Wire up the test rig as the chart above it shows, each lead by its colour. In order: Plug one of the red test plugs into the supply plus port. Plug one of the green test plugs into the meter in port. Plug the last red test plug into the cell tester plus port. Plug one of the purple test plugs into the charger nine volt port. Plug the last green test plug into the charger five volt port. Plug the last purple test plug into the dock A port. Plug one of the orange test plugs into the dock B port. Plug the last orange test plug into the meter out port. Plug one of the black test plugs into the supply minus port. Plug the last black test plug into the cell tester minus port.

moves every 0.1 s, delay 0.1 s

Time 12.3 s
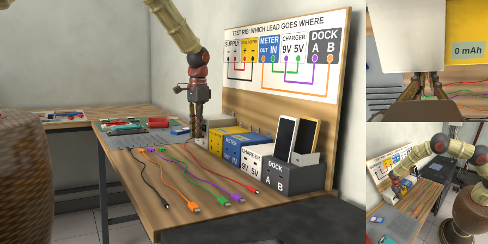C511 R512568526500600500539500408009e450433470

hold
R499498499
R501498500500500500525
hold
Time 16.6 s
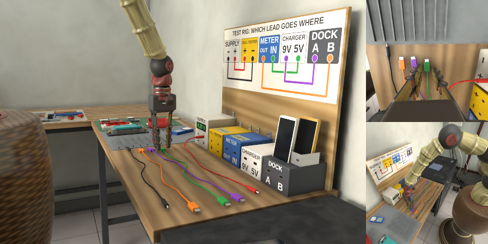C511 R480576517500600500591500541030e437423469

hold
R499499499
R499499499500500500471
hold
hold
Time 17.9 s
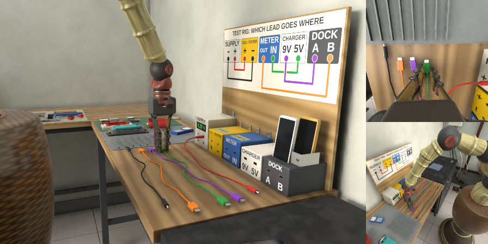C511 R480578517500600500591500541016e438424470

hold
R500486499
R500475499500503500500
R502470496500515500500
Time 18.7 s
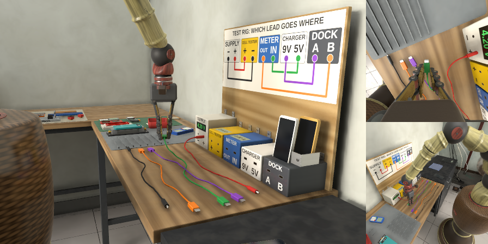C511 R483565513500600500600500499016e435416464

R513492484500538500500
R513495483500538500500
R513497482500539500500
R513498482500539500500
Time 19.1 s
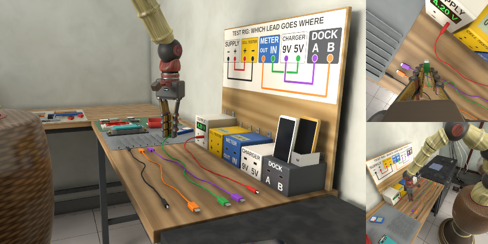C511 R489563507500600500583500444016e437414460

R514499481500537499500
R519498475500531499500
R526498467500523500500
R533498459500513500500
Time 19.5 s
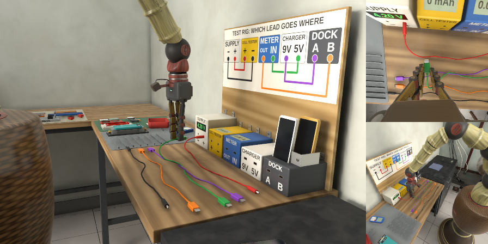C511 R496563497500600500545500411016e441414455

R538499453
R540499452
R540501455
R538506469
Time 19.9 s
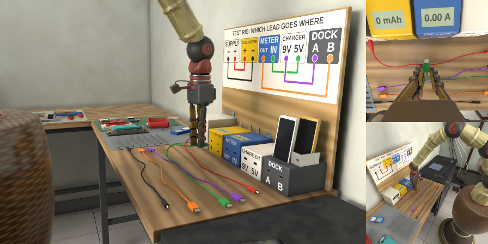C511 R514563478500600501538501408016e450415445

R534510484
R524510497
R513507503
R505502503
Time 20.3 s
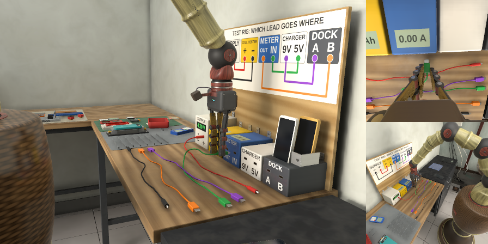C511 R527568472500600500539500408016e459422441

R501499501
hold
hold
hold
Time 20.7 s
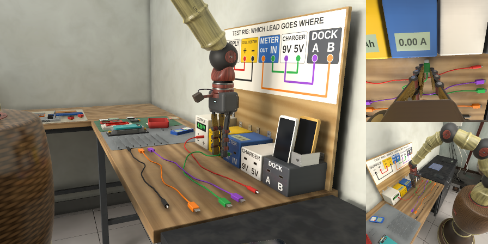C511 R528568473500600500539500408016e460424442

hold
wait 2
R498498501
hold
hold
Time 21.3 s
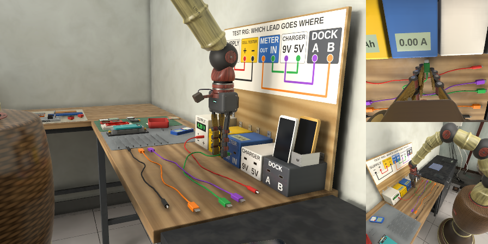C511 R528568473500600500539500408016e460424442

hold
R502498501
R505498503
R505498503
R504498502
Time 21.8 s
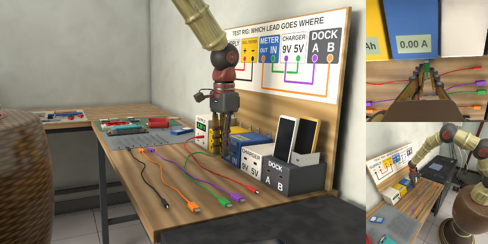C511 R530568474500600500539500408016e461425442

R504497502
R505496502501501499500
R506496503
R508496504501500498500
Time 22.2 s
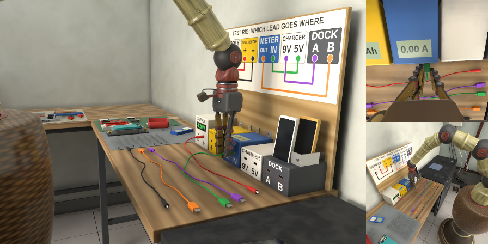C511 R532568475500600500538500408016e462426443

R509495504
R509494504501499497500
R508494504
hold
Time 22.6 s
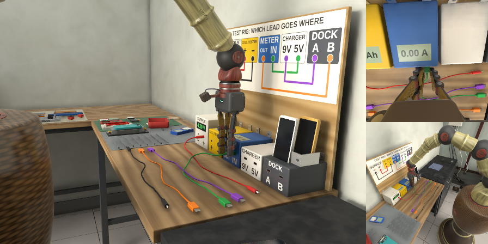C511 R533568475500600500538500408016e463428443

R505495503501500498500
R502496502
R499498501500501499500
R497498500500501500500
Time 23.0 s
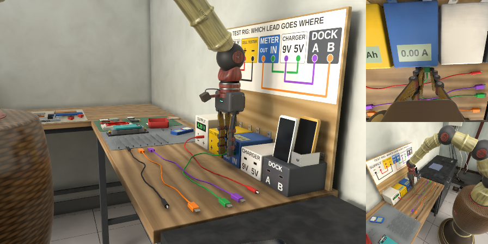C511 R533568475500600500539500408016e463428443

R496499499
hold
hold
R499498500
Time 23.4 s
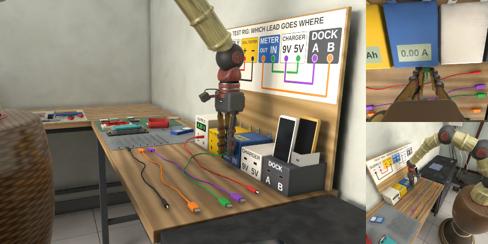C511 R533568475500600500538500408016e462427443

R500498501500500500518
R501498501
hold
hold
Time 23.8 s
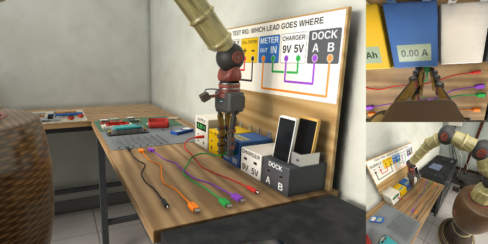C511 R533568475500600500538500407016e462427443

hold
hold
hold
hold
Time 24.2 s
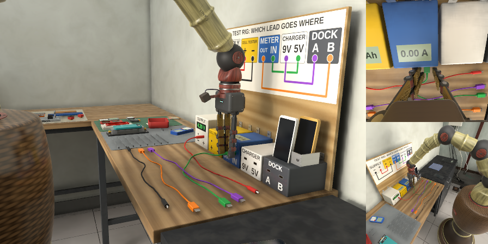C511 R533569475500600500538500408032e463428443

hold
hold
R496486499
R493477495500501499500
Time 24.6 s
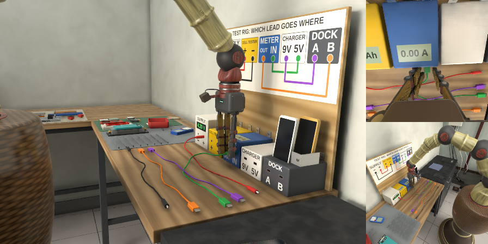C511 R533568475500600500538500408033e463428443

R492475482500509500500
R495481470500518500500
R502488467501528500500
R505495469501535501500
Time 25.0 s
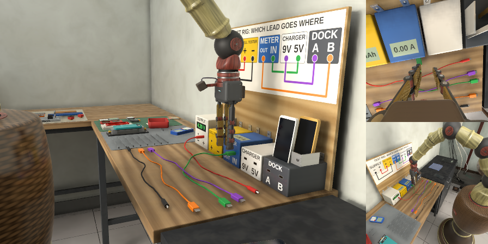C511 R532559467501600500520500402034e459420438

R507498472500537501500
R507498472499537500500
R507498472499537500500
R507498472500537500500
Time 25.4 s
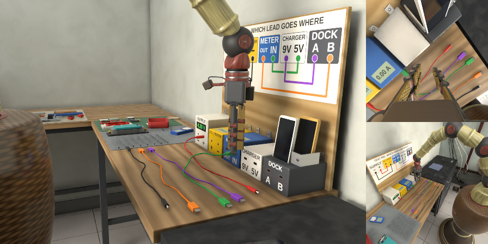C511 R535559454500600500465500406034e460419431

R507500472500537500500
R507501472500536500500
R507502473500531500500
R506502475500523499500
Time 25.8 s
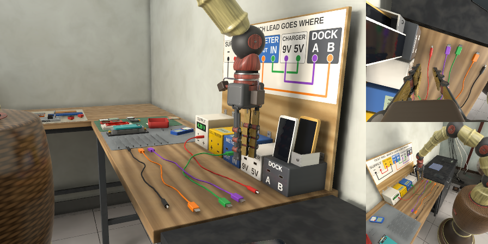C511 R539560442499600500421500439034e463420425

R504502480500512499500
R502501486499504500500
R501500492
hold
